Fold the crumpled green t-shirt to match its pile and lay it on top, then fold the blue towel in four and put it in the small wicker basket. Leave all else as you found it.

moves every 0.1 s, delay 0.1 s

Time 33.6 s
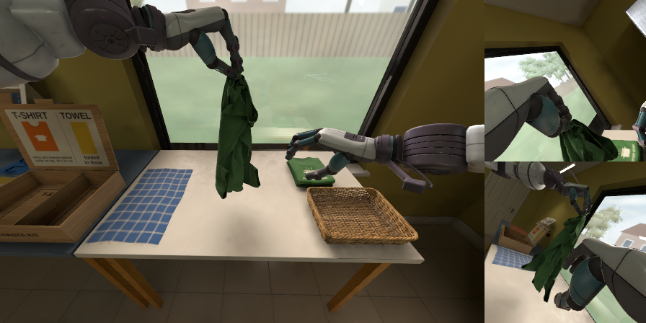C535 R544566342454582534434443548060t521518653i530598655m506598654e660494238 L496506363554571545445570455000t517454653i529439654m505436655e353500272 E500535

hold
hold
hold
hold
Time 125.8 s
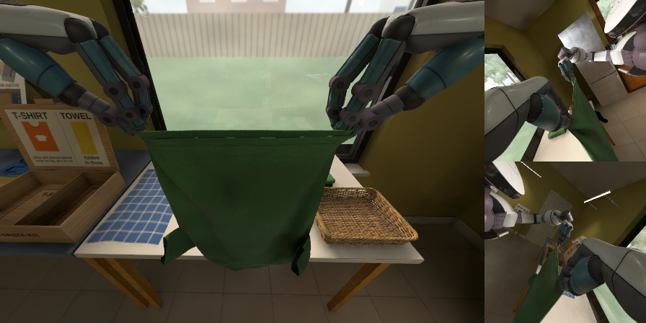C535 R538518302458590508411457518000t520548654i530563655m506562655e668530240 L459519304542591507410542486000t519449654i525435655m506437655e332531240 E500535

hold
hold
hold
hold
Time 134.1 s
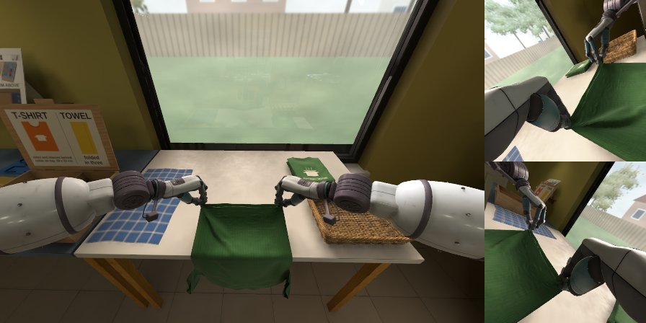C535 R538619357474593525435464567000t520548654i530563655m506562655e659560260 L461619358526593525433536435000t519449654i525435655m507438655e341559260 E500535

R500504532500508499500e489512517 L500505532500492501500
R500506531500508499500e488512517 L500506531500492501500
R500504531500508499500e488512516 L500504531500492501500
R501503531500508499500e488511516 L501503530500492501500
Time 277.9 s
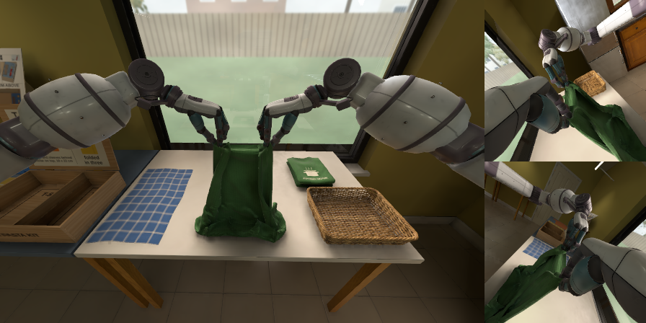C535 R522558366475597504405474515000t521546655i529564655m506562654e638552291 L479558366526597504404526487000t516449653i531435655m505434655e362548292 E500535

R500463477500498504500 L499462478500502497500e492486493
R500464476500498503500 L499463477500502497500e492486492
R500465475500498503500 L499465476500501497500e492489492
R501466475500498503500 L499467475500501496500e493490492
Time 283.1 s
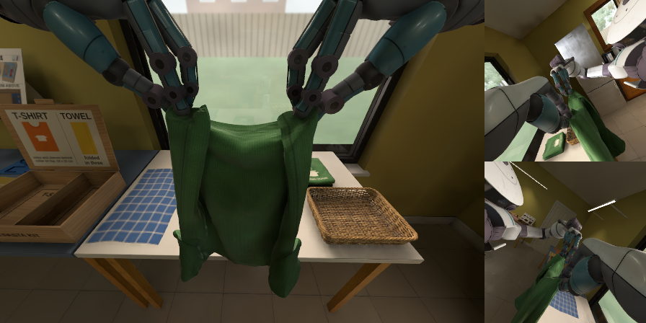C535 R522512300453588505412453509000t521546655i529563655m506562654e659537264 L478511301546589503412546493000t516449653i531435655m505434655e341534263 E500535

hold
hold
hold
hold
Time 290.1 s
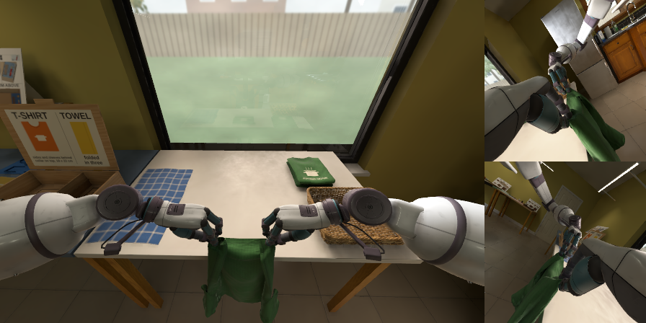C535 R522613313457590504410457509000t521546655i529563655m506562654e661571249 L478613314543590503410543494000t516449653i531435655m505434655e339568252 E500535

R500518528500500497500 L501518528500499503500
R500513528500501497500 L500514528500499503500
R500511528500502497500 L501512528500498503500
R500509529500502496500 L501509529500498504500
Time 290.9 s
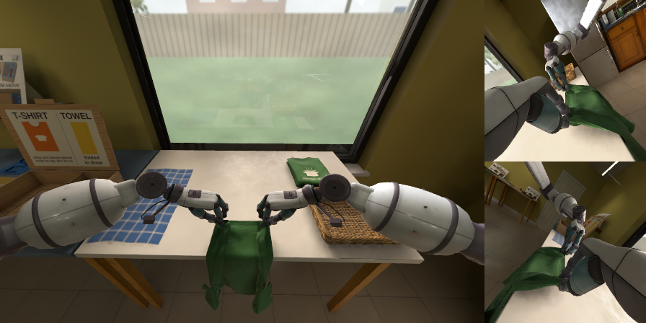C535 R522625339466594504407466513000t521546655i529563655m506562654e650577266 L478625340534594503407534490000t516449653i531435655m505434655e350574269 E500535

R500506536500502496500 L501506536500498504500e516502523
R500505537500502496500 L501505537501498504500e517501523
R500505537500502496500 L501505537500498505500e518501523
R500504537500502496500 L501504537500498504500e519500524
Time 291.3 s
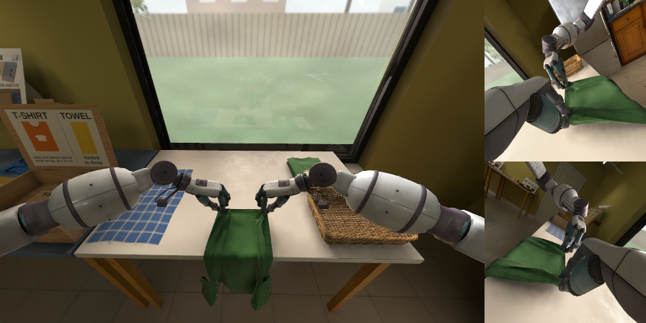C535 R523628355472596504405471515000t521546655i529563655m506562654e643579276 L478627356528596503405528488000t516449653i531435655m505434655e358575279 E500535

R500505537500502495500 L501505537500498504500e519500523
R499504537500502495500 L501504537500498504500e520499523
R499503537500502496500 L502503536500498504500e520498522
R500504536500502496500 L501504535501498504500e521498522
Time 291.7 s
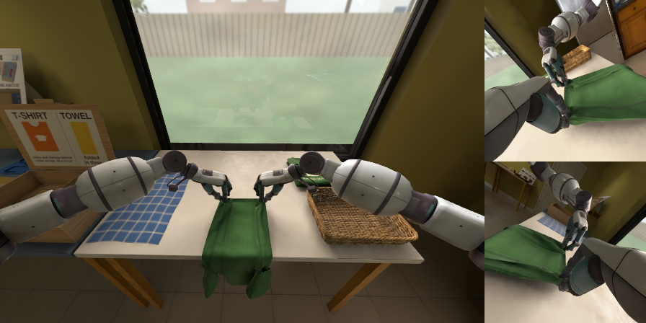C535 R523630371478597503404478518000t521545655i529563655m506562654e634579286 L479629372523597502404523485000t516449653i531435655m505434655e366575289 E500535

R500503535500502496500 L501503535501498504500
R500503535500502497500 L501503535500498504500
R500503535500502497500 L501503535500498503500
R500504535500502497500 L501503535500498503500
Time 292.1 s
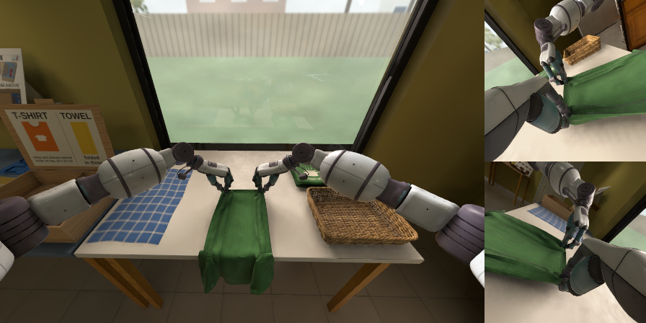C535 R523631387482598503404482520000t521545655i529563655m506562654e625579295 L479631387517598502403518482000t516449653i531435655m505434655e376575298 E500535

R500503535500502497500e477494521 L501504535500498503500e525495520
R500503536500502496500 L501504535500498504500e527493521
R500502536500502496500 L501502535500498504500e528494520
R499503535500502497500 L502503534500499503500e530495519
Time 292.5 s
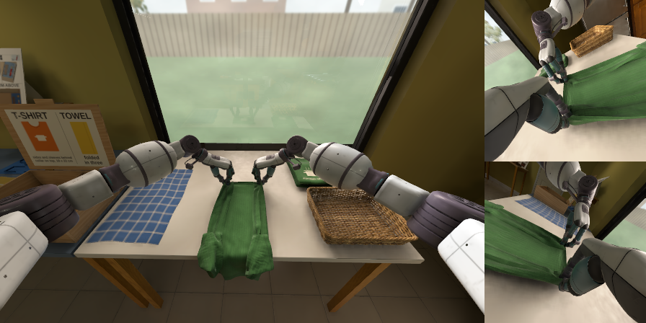C535 R523632400486599502404486523000t521545655i529563655m506562654e616577302 L479632401514599502403514480000t516449653i531435655m505434655e385574305 E500535

R500503535500502497500 L501502535500498503500
R500501536501502496500 L501502535500498504500
R500502535501502496500 L501502535501498504500
R500502534500502496500 L501502534501498504500
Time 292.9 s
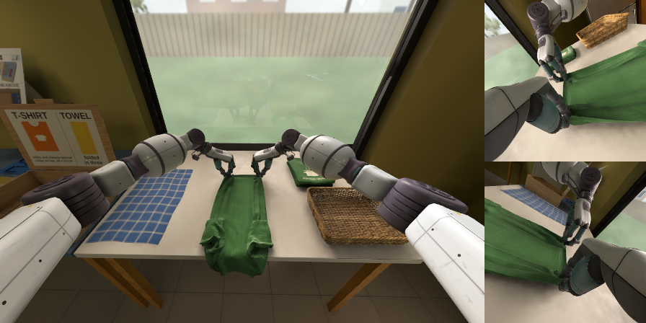C535 R523633415491600501404490525000t521545655i529563655m506562654e602575311 L479633416509600501403509478000t516449653i531435655m505434655e400572313 E500535

R500501528 L501501528
R499501520501501498500 L501500520500499502500
R500500510501501498500 L500500510
R500499503 L501499503
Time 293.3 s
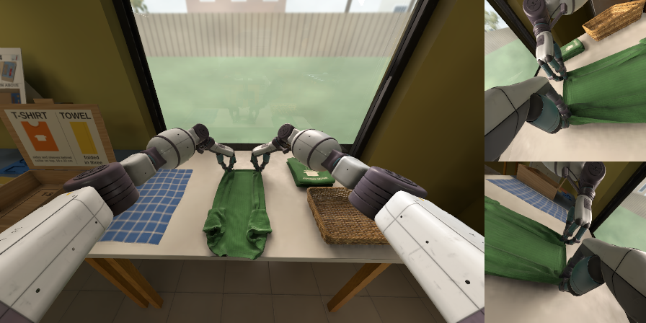C535 R523634427494600501404494527000t521545655i529563655m506562654e587572318 L479634428506600500403506476000t516449653i531435655m505434655e416569320 E500535

L500500500501500501500
hold
hold
hold
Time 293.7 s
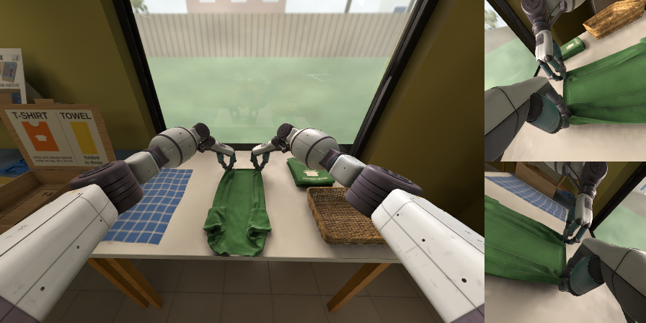C535 R523634428495600501404495527000t521545655i529563655m506562654e586571319 L480634429505600501403505476000t516449653i531435655m505434655e417569321 E500535

hold
L500501501
hold
hold
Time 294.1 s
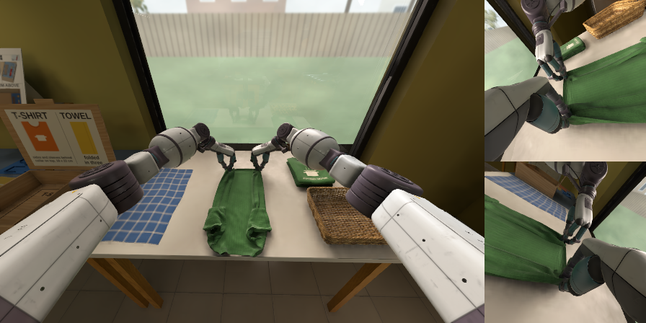C535 R523634428495600502404495527000t521545655i529563655m506562654e586571319 L480634429505600501403505476000t516449653i531435655m505434655e418569321 E500535

L500500500
hold
R500502500t503529489i500485494m500496497 L499501500t507477491i498516493m501507496
R501505500t502511495i501502500m500508500 L498503500t506495497i499497500m500496499
R501506500t500489499i500516501m500520501 L498504500t505517500i499484500m500484500
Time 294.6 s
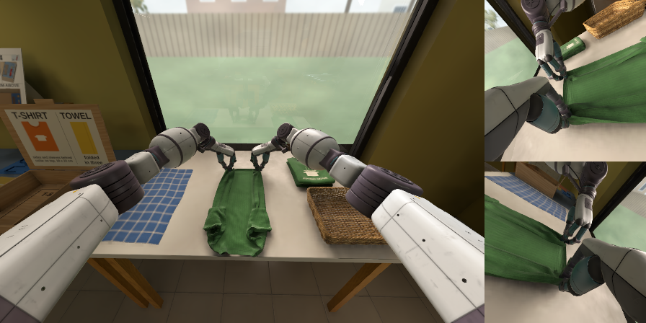C535 R523634428495600502404495527000t521546655i530564655m506563654e586572319 L479634429505600501403505476000t516449653i531435655m506433655e418569321 E500535

Rt500481499i499520500m500524501 Lt505521501i499478501m500486500
R500501501t500476500i499522498m500520500 Lt504526501i499481500m501484500
Rt500487500i500513499m500510500 L500500500t501513500i500483498m500490500
Rt500496500m500502500 Lt500505500i500489497
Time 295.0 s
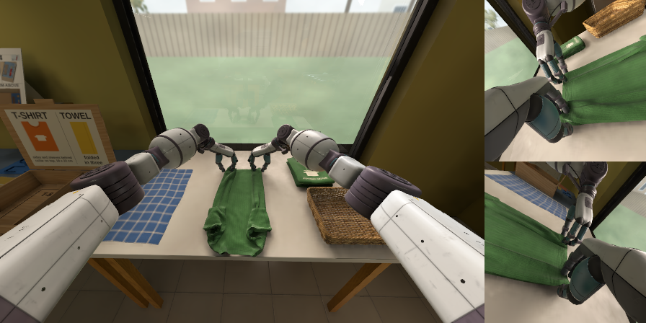C535 R524636428495600501404495527038t521528653i529586655m506588654e586572319 L479635429505600501403505476036t522471653i529414656m506416654e418569320 E500535

Li500497499
Ri500499500 Li500503500
Rt500501500i500499500 Lt500499500i500505501
hold
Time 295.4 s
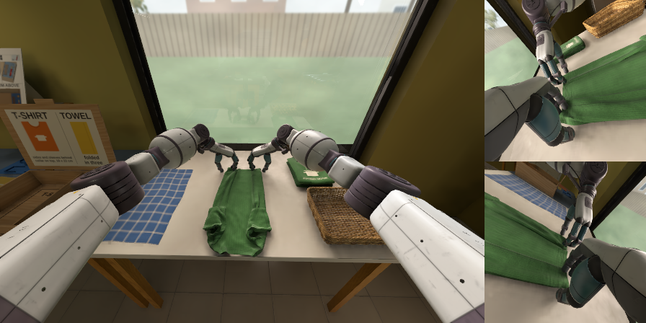C535 R524636428495600502404495527041t521527653i530588655m506588655e586572319 L479635429505600501403505476042t522473654i529409654m505411654e418569320 E500535

hold
hold
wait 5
R500500499
hold
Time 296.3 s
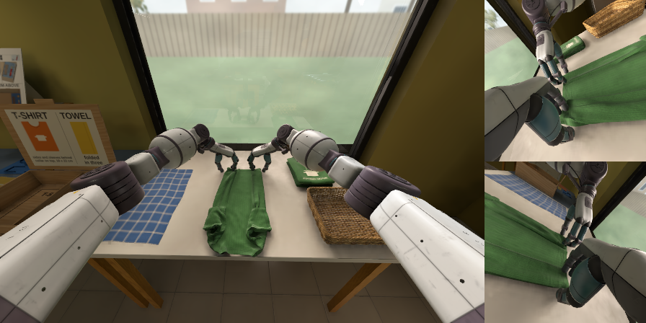C535 R524636428495600502404495527040t521528653i530588655m506588655e586572319 L479635429505600501403505476041t522472653i530411654m505411654e418569320 E500535

hold
hold
R501490498e508493499 L499490497e490493499
R502480494e516490498 L498480494
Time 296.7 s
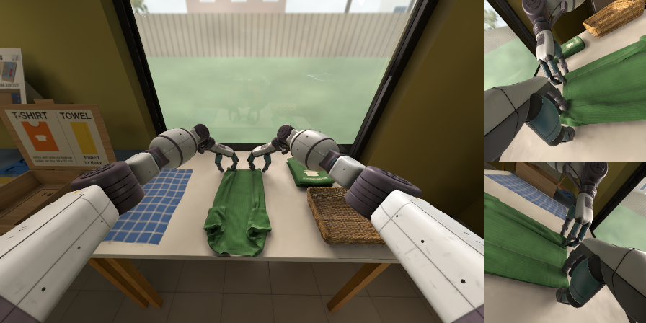C535 R524635427495600501404495527040t521528653i530588655m506588655e587571318 L479634428505600501403505476041t522472653i530411654m505411654e416568320 E500535

R503473488e524490494 L496473488
R503474481e529493491 L495474482
R504478476e534496487 L493479476
R504485470e537499484 L492487470
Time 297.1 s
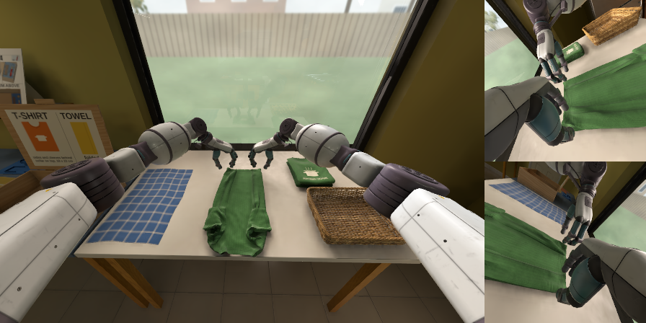C535 R525624421496600502404495527040t521528653i530588655m506588655e600568315 L477623421504600502403505476041t522472653i530411654m505411654e403564317 E500535

R503491463e539501481 L490492464
R503492459e538502479 L489493460
R502494456e537500477 L490494457
R502495456e534499478 L491496456
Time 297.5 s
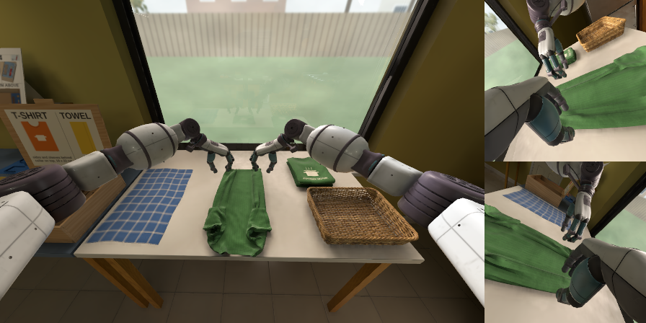C535 R526620404496600503404495528040t521528653i530588655m506588655e617568305 L473620404505600502403505476041t522472653i530411654m505411654e384564307 E500535

R502498457e531500478 L491498457
R502500459e527499480 L492500459499500500500
R501501459498500499500 L494501460499500501500
R501501460 L495501461498500501500
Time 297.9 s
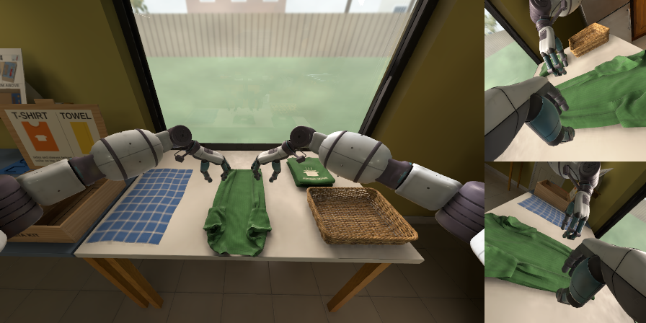C535 R527620388496600502404495528040t521528653i530588655m506588655e627567298 L470620388504600502403504475041t522472653i530411654m505411654e372563299 E500535

R501502460499499499500 L495502460498500501500
R501502461499499499500 L495502461499500502500e478495480
R500503460498500499500 L495503461e480494481
R500505461498500498500 L496504462499500501500e482496481
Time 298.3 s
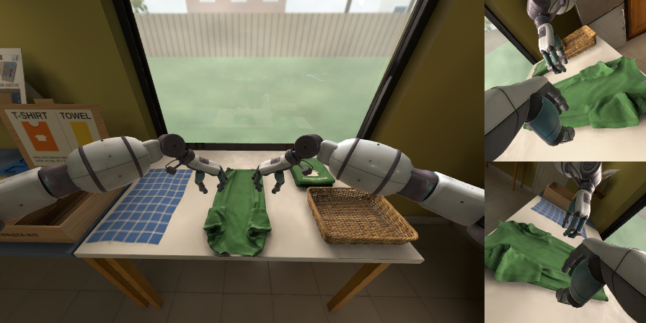C535 R527621368498600501404498528040t521528653i530588655m506588655e638567288 L467620369501600501403502475041t522472653i530411654m505411654e360561287 E500535

R500504468 L497504468498500501500
R500504478 L498504477
R500503489 L499503489
hold
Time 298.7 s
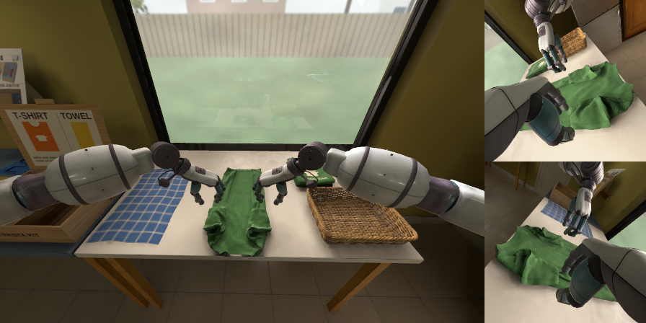C535 R527622358500600501404500528040t521528653i530588655m506588655e642567284 L466622359500600500403500475041t522472653i530411654m505411654e355561282 E500535

hold
hold
R500500493500499502500t500499500i500502500m500502500 L499500493501502498500t500502500i500498500m500498500
R500501486501498504500t500498500i500503500m500503500e510500488 L497501486501503496500
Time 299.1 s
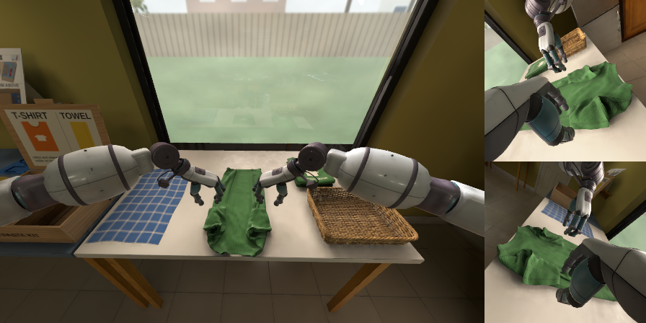C535 R527622357499600500404499527040t521528653i530588655m506588655e642567283 L466622358501600500403501475041t522472653i530411654m505411654e355561282 E500535

R501504479502497507500e514503481 L495504480502503492500
R501506477503496510500t500498500m500501500e517507475 L493506478502504490500
R501511478503495511500 L494510479502504489500
R502513482502495511500 L496512483502504489500
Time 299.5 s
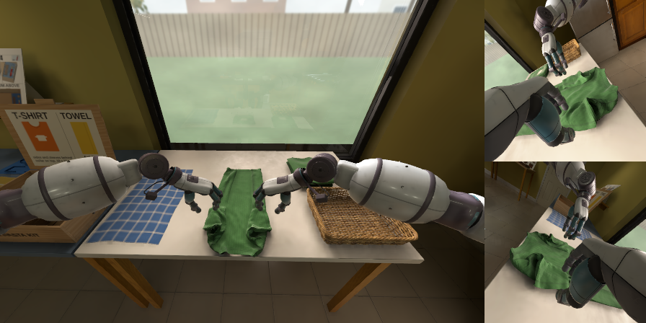C535 R527625348486599504403485521045t521526653i530591655m506591655e649569274 L465625349515599503403515482044t522474653i530409655m505410654e348565271 E500535

R502518486501496509500 L497516486501504491500
R501521489501497506500 L498520489500504494500
R500519493500498504500 L499519493500503496500e499508494
R500515497500498502500 L500515496
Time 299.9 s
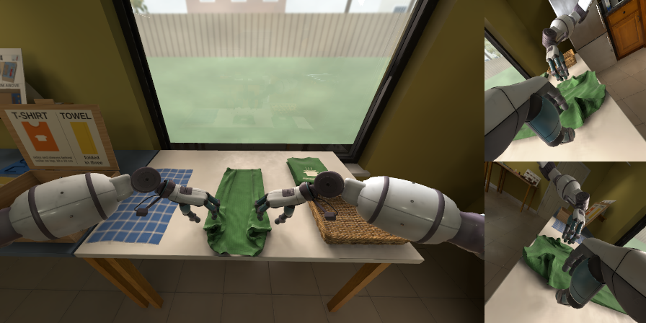C535 R527633342475597504404475516045t521525653i530591655m506591655e651575267 L464632344525597503404525487044t522474653i530409655m505409655e346569265 E500535

R500508498500499501500 L500508498500500499500
hold
R501500500
hold
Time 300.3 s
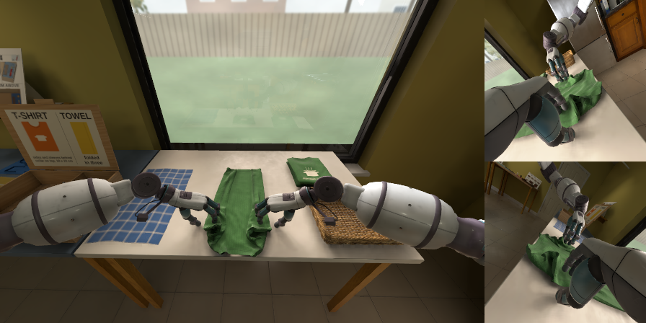C535 R527635342474597504405474515045t521525653i530591655m506591655e651576266 L464634344526597503404526487044t522474653i530409655m505409655e346570265 E500535

Rt500503500i500498500m500498500 Lt500497500i500501500m500502500
R499502500t500506500i500494500m500495500 L500502501t500494500i500505500m500505500
R499504500m500495500 L501504500
R499504500t500505500i500494500m500495500 L501504500t500495500i500505500m500505500
Rt500504500i500494500m500495500 L501504500t500496500i500505500m500505500
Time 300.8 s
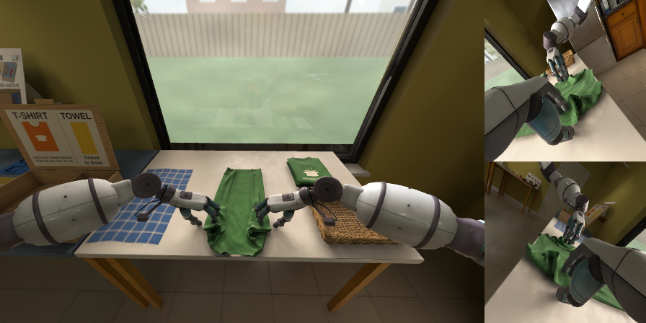C535 R527636342474597504405474515035t521531653i530586655m506586655e651577267 L464634344526597503404526487035t522469653i530414655m505414654e346571265 E500535

R500503501t500504500i500494500m500495500 Lt500496500i500505500m500505500
Rt500504500i500494500m500495500 L501504500t500496500i500505500m500505500
Rt500504500i500494500m500495500 Lt500497500i500505500m500505500
R499502500t500504500i500494500m500495500 L501504500t500497500i500505500m500505500
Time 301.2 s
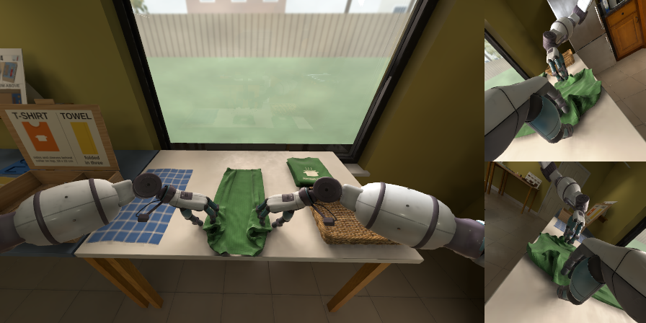C535 R527636342475597504405474515025t521535653i529579655m506581655e650577267 L464635344525597503404525487025t522465653i529419655m505419655e346571265 E500535

R499502500t500504500i500494500m500495500 Lt500497500i500505500m500505500
Rt500504500i500494500m500494500 Lt500497500i500505500m500505500
R500502501t500504500i500494500m500494500 Lt500497500i500505500m500505500
Rt500504500i500494500m500494500 Lt500497500i500505500m500505500
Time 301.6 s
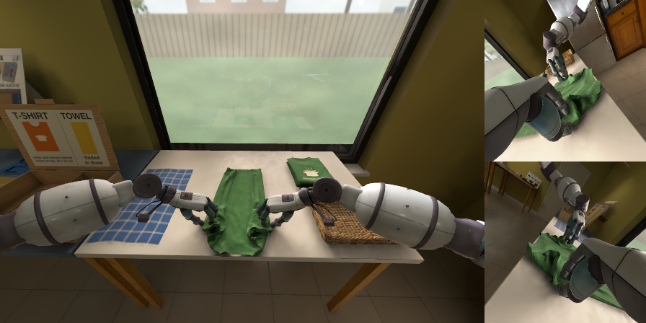C535 R527636342475597504404474515012t522540653i529571655m506574655e650577267 L464635344525597503404525487014t522460653i529426655m506426655e346571265 E500535

Rt500504500i500493499m500494499 L501503500t500497500i500505500m500506500
Rt500504500i500493499m500494499 Lt500497501i500505500m500506500
R499501500t500504500i500494499m500494500 Lt500497501i500506500m500506500
Rt500504500 Lt499497501i500506500m500506500
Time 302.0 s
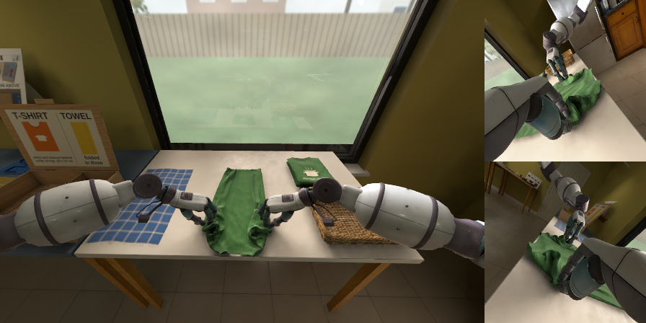C535 R527637342475597504405474515000t522545653i530564655m506567654e650577267 L464635344525597503404526487004t522456653i529431655m505433655e346571265 E500535

Rt500505500m500495500 Lt499495500i500506500m500506500
Rt500506500 Lt499494499i500506499
Rt500507500 Lt500493499
Rt500507499 Lt500497499i500504499
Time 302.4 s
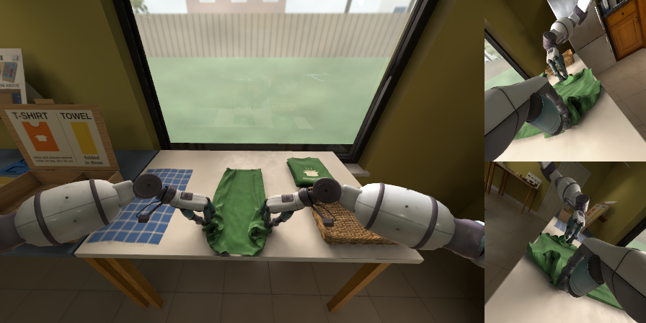C535 R526637342475597504405474515000t521547654i530563655m506562655e650577267 L464635344525597503404526487000t521453654i530435655m505438655e346571265 E500535

Rt500505499 Lt501488496i500510496m501505497
R500501501t501513495i500491497m500496498 Lt502478492i499516494m501508496
Rt503522491i499485494m500492496 Lt503471488i499520491m501510494
Rt504527488i499481492m501491495 L500503501
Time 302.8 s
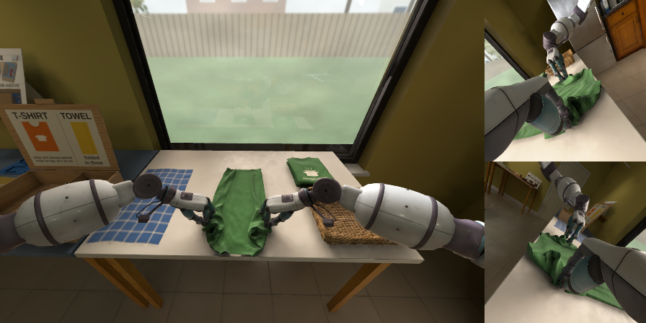C535 R526637342475597504405474515000t520551653i530563655m506561654e650577267 L465635344525597503404526487000t521453654i530438655m506440655e346571265 E500535

hold
hold
Lt506472489m502509495
hold
R500500500
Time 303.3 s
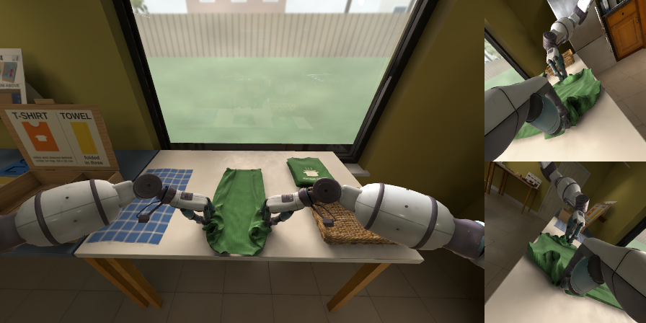C535 R526637342474597504405474515000t519552653i526563655m506560654e650577267 L465635344526597503404526487000t518452653i525436655m505439655e346571265 E500535

R500496500 L501497500
R501490500500500501500 L502492500500501501500
R502482500500500502500e504491499 L503483500500501502500
R502477499500500502500 L504477499500500502500
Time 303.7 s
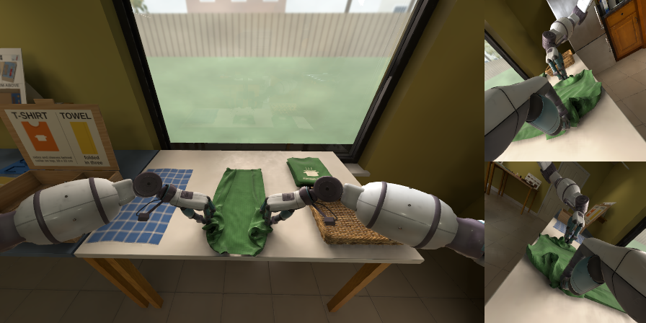C535 R527632342473596504405473515000t519552653i526563655m506560654e651575266 L465632343524597503404525488000t518452653i525436655m505439655e347569266 E500535

R502474499500500502500 L504475499500500502500
R501474498500500503500 L504475499499500502500e500487506
R501479499 L504480500499500502500
R502486500500500501500t503500501i504501500m499505501 L503486500
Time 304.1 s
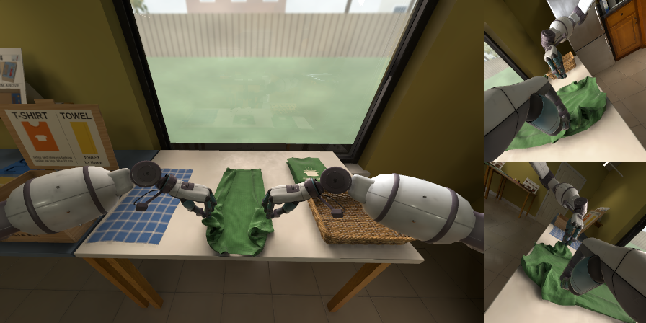C535 R527622342470595505406470515000t519552653i526563655m506560654e653572265 L467622343521598503403521488000t518452653i526436655m505439655e346565268 E500535

R501493500 L502493500
R500497500t502500500 L500497500
Rt502502499i501498499m500501500
Rt502504498i500496498
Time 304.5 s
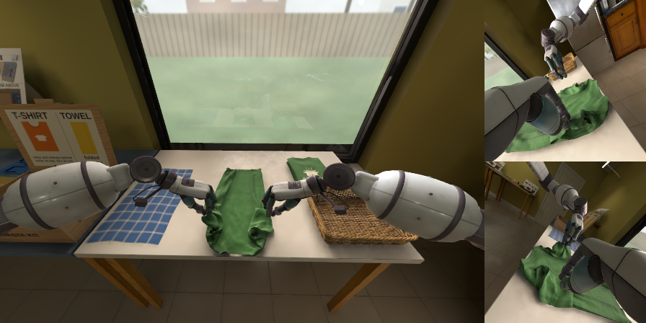C535 R528620342470595505406469515000t520551653i530566655m505564655e654571265 L467620343521598503403521488000t518452653i526436655m505439655e346564268 E500535

hold
Rt502503499i500498499
Rt502503499i500497499
Rt502504499m500499499
Rt501503499i500497499
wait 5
Ri500498499
hold
hold
hold
hold
Rt501502499
hold
hold
hold
hold
R500502500500500499500
R500505500500500498500t501499500i500502500m500503500
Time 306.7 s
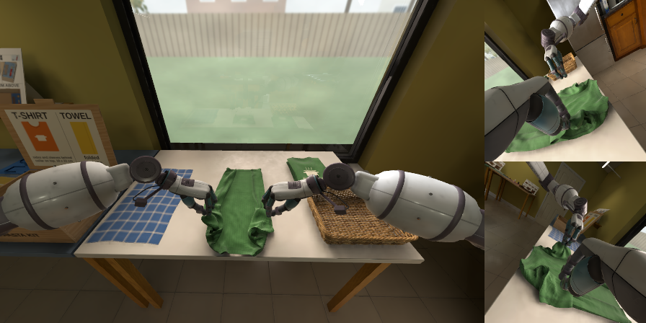C535 R528620342470595505406470515000t520551652i531565654m506564654e654571265 L467620343521598502403521488000t518452653i526436655m505439655e346564268 E500535

R500508500500500496500t501487501i501512501m500512501
R500510500499500495500t501481501i501520501m500516501
R500510500499500494500t500478500i499520500m500520500
R501510501499500494500t500485500i499514500m500514500
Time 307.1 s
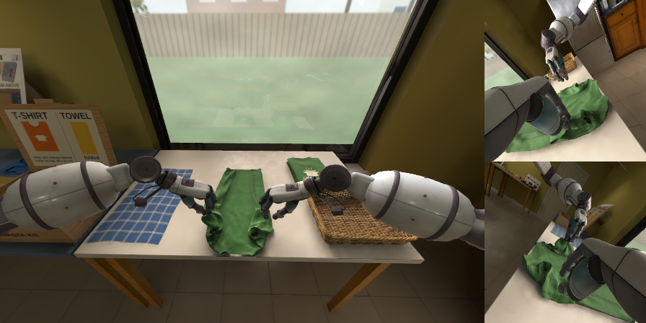C535 R528624341477597504404477515026t521535653i531583655m506579654e652571267 L467620343521598502403521488000t518452653i526436655m505439655e346564268 E500535

R500509501499500494500m500509500
R500510500499500494500i500502500
R499509500499500495500t501500500e496497508
R499509500500500496500
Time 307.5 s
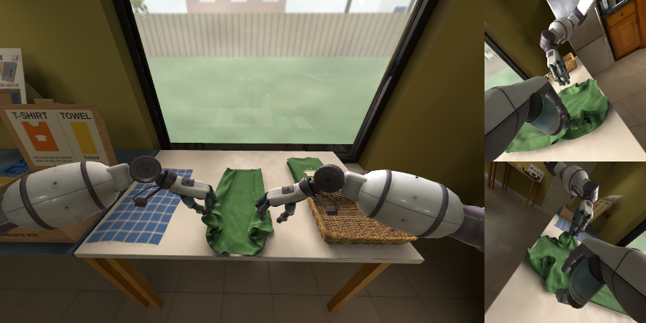C535 R528628342485599502402485515041t521527653i530589655m506588654e650571270 L467620343521598502403521488000t518452653i526436655m505439655e346564268 E500535

R500509500500500496500i499500500
R500509500
R500508500500500498500
R499508499499500498500
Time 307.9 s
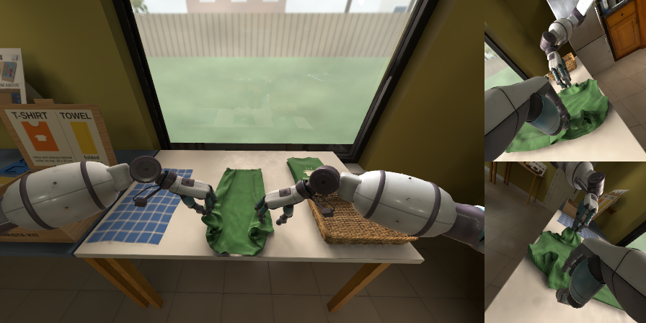C535 R528632342489599502402489515040t522528653i530589655m506588654e649571272 L467620343521598502403521488000t518452653i526436655m505439655e346564268 E500535

R499507500499500498500
R500507500
R500507500
R500506500
